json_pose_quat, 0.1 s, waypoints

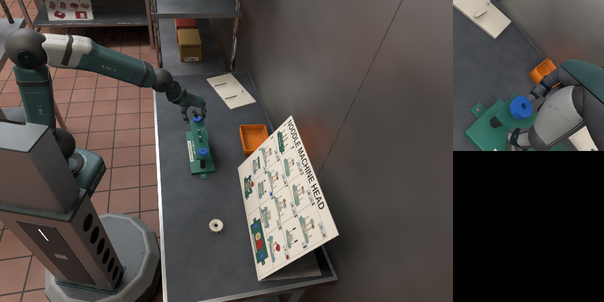R 309 -412 110, 0 0 -100, 49 -87 1, 27, tips 15 19 124, 15 78 126, 6 44 73. Base. Camera -544 -612 883, 68 5 -73, 15 -99 7
{"arm": {"position": [0.309, -0.412, 0.110], "rotation": [0.003, 0.967, 0.253, 0.001], "gripper": 0.027, "thumb": [0.015, 0.019, 0.124], "index": [0.015, 0.078, 0.126], "middle": [0.006, 0.044, 0.073]}, "base": [0.000, 0.000, 0.000]}

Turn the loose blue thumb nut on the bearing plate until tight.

{"arm": {"position": [0.299, -0.414, 0.110], "rotation": [-0.001, 0.966, 0.260, 0.000], "gripper": 0.025, "thumb": [0.015, 0.020, 0.124], "index": [0.015, 0.074, 0.126], "middle": [0.007, 0.044, 0.074]}, "base": [0.000, 0.000, -0.001]}
